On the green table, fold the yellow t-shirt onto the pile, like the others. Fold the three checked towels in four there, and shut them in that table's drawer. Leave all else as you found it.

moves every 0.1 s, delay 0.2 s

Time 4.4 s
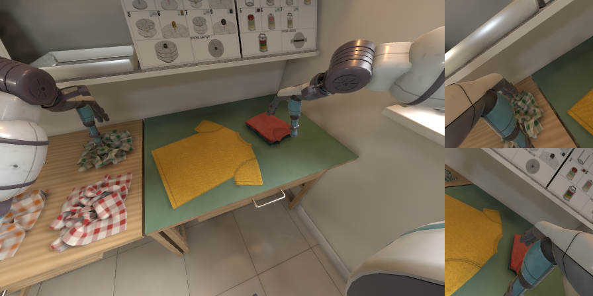C547 R557586366499600500464500593119t521486652i530630654m506630655e663515279 L385590359500600499537500407119t522514652i530370654m506370654e368600244 E479547

hold
E508500
E530498
E560497
E593495
E621494
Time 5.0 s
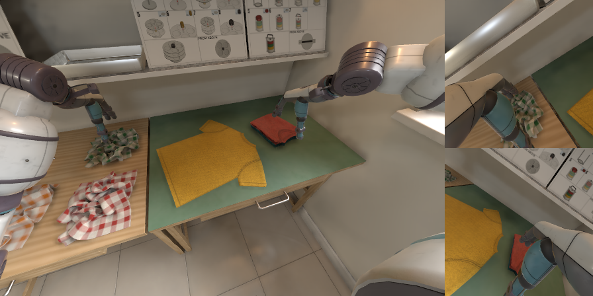C546 R566586362499600500470500595119t521486652i530630654m506630655e666515268 L394590366500600499531500405119t522514652i530370654m506370654e369600252 E482546

E640493
E649492
E645492
E631493
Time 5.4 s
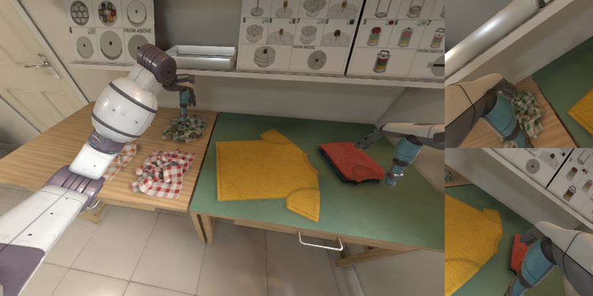C545 R623587311500600501521500598119t521486652i530630654m506630655e664515180 L475591400499600500480500402119t522514652i530370654m506370654e398601314 E512545

E606495
E573497
hold
hold
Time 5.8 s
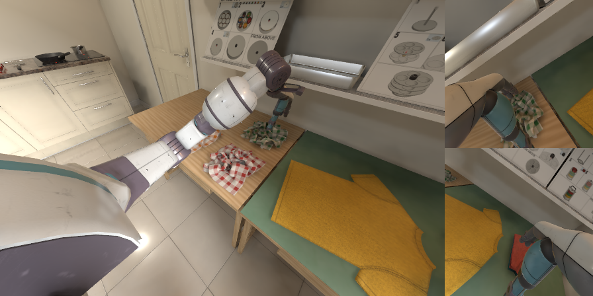C543 R648587234500600501569500572119t521486652i530630654m506630655e615516102 L568592388499600500432500427119t522514652i530370654m506370654e457601354 E543543

hold
hold
hold
hold
hold
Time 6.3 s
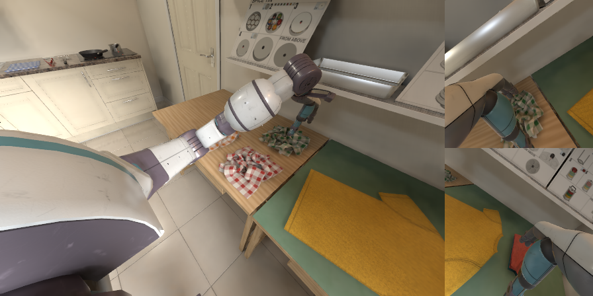C543 R648587221500600501575500566119t521486652i530630654m506630655e602516091 L583592380499600500425500434119t522514652i530370654m506370654e469601358 E549543

E496500
E481499
E457499
E429498
E401497
E376497
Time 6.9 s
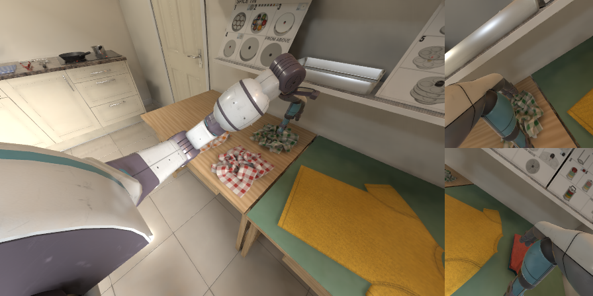C543 R648588236500600501568500573119t521486652i530630654m506630655e616516103 L566592388499600500432500426119t522514652i530370654m506370654e456601354 E543543

E356496
E341496
E332496
E328496
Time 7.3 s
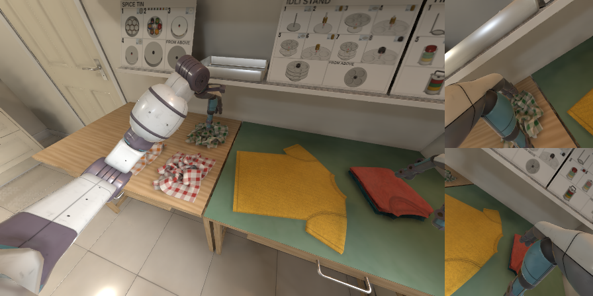C542 R623588311500600501521500598119t521486652i530630654m506630655e664516180 L475592400499600500480500402119t522514652i530370654m506370654e398602313 E512542

E331496
E341496
E356496
E377497
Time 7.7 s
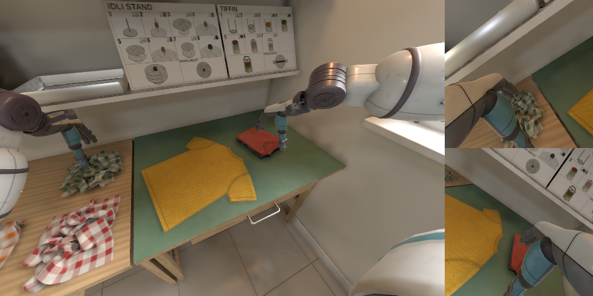C541 R535588372499600500450500586119t521486652i530630654m506630655e654517303 L366592338500600499551500414119t522514652i530370654m506370654e367602222 E470541

E402497
E432498
E461499
hold
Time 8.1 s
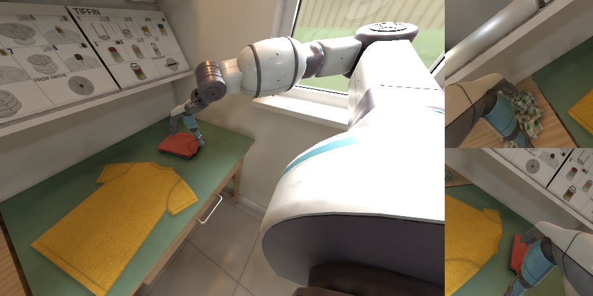C540 R459589370499600500413500550119t521486652i530630654m506630655e596517369 L329593256500600499587500451119t522514652i530370654m506370654e388602156 E440540

hold
hold
hold
hold
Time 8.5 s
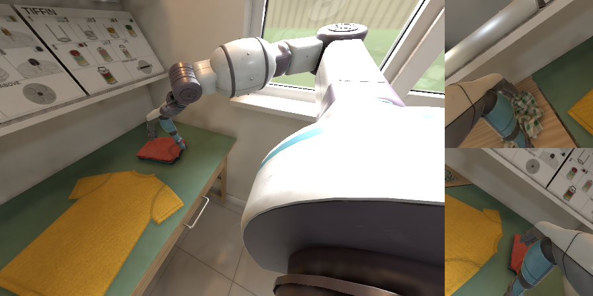C540 R445589366499600500409500541119t521486652i530630654m506630655e582517378 L327593240500600499591500459119t522514652i530370654m506370654e395603146 E434540

hold
B499500500
B490501500
B475502500
B460503500
B450504500
B446504500
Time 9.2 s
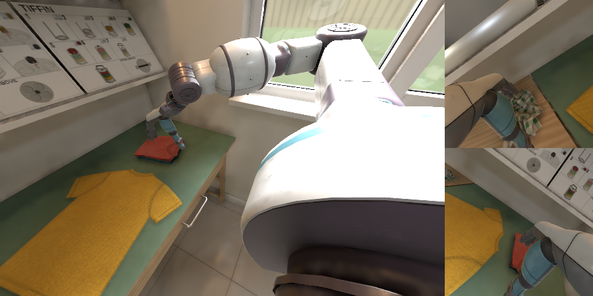C540 R446589365500600499409500541119t521486652i530630654m506630655e584517377 L328594240501600499591499459119t522514652i530370654m506370654e397602145 E434540

B450504500
B461503501
B477502501
B492500500
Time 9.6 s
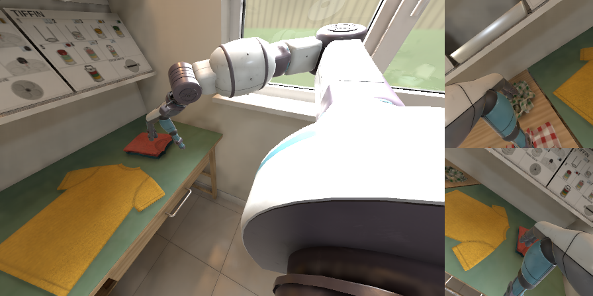C540 R445588366499600500409499541119t521486652i530630654m506630655e581517378 L327592240500600500591500459119t522514652i530370654m506370654e394603146 E434540

hold
hold
hold
hold
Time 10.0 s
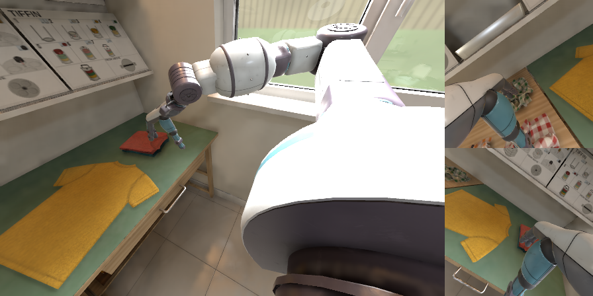C540 R445588366499600500409499541119t521486652i530630654m506630655e582517378 L327593240500600500591500459119t522514652i530370654m506370654e395603146 E434540

hold
hold
hold
hold
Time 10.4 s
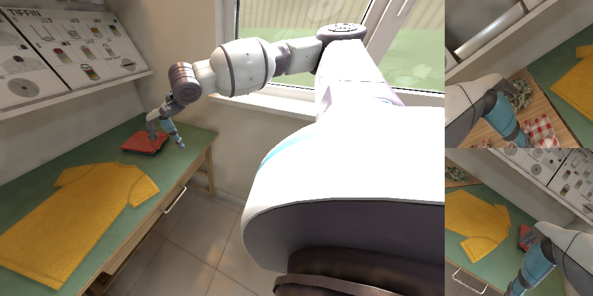C540 R445588366499600500409499541119t521486652i530630654m506630655e581517378 L327593240500600499591500459119t522514652i530370654m506370654e395603146 E434540

hold
E504500
E521502
E551505
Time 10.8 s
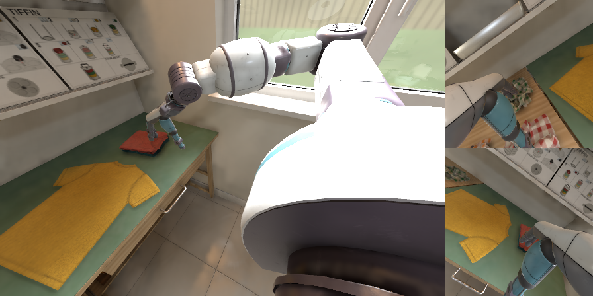C540 R445589366499600500409500541119t521486652i530630654m506630655e582517378 L327593240500600499591499459119t522514652i530370654m506370654e395603146 E434540

E585509
E614511
E632513
E637514
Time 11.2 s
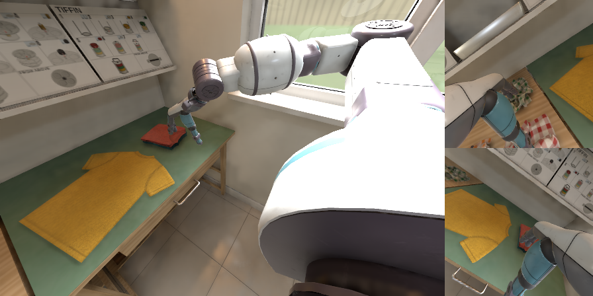C541 R470588373499600500417500556119t521486652i530630654m506630655e607517361 L332592270500600499583500444119t522514652i530370654m506370654e382602165 E444541

E629513
E606511
E573507
hold
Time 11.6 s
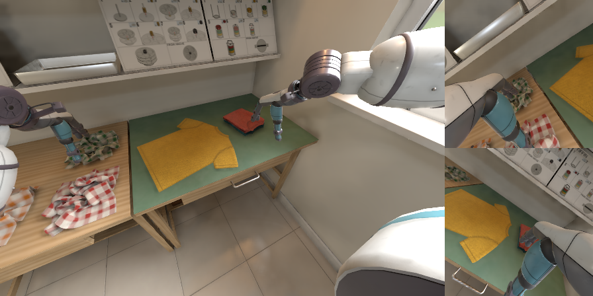C544 R553587367499600500461500592119t521486652i530630654m506630655e662515283 L381591355500600499540500408119t522514652i530370654m506370654e367601239 E477544

hold
hold
hold
hold
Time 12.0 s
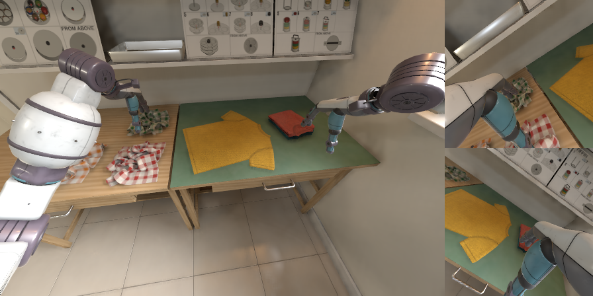C546 R586586350499600500485500599119t521486652i530630654m506630655e670515242 L416591380500600499516500401119t522514652i530370654m506370654e374600272 E491546

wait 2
R497502500t500501500 L505501496t500499500
R493503500500501500500t500507502i500496501m500497500 L510502493500499500500t500493502i500504501m500503500
R492504500t500501500i500499500m500499500 L513502491t500499500i500501500m500501500
R493505500500501500500t500502501i500496501m500496500 L513502492t500497501i500504501m500505500
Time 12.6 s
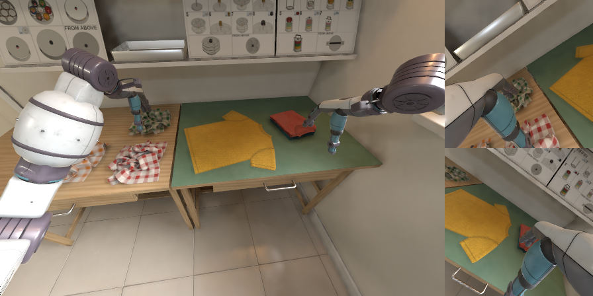C546 R586587349500600500486499599119t521487652i530630654m506630655e671516241 L417591380500600499515500401119t522513652i530370654m506370654e374601273 E491546

R492505500500501500500t500503500i500496500m500495500 L513503491500499500500t500497500i500504500m500505500
R491505500500501500500t500506501i500494501e500515509 L513504490t500494500i500506500m500505500
R492506500500502500500t500506500i500495500m500495500e497497509 L514504490500499500500t500495500i500505500m500505500
R491506500t500505500i500496500m500495500e495483510 L514504490t500496501i500502501m500502500
